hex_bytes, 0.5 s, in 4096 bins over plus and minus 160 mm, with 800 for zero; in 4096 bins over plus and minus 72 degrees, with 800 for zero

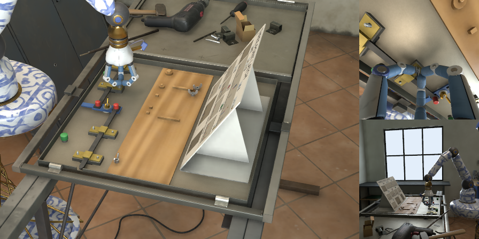R -178 1093 1622, 0 100 0, 6 0 -100, 11, tips 0 -18 134, 11 7 132, -4 8 129. Base. Camera 2024, 1 61 80, 100 -1 0

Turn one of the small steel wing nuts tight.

82A7F782081080B5EBE0A8007BF80683B81F8037DE83A7FA800800800
